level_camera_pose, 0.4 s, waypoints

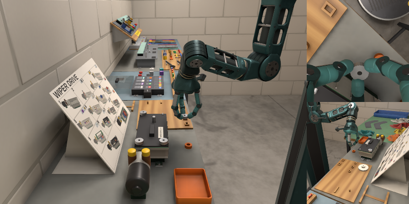R 106 376 767, 0 100 0, 19 0 -98, 19, tips 0 -16 152, 16 9 152, -16 9 152. Base. Camera 1329, -1 39 92, 100 2 0
R527594442500600500519500402019t500500500i500500500m500500500 B500500500

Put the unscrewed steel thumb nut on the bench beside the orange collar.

R529614441500600499512499401005t500516492i480488488m520488488
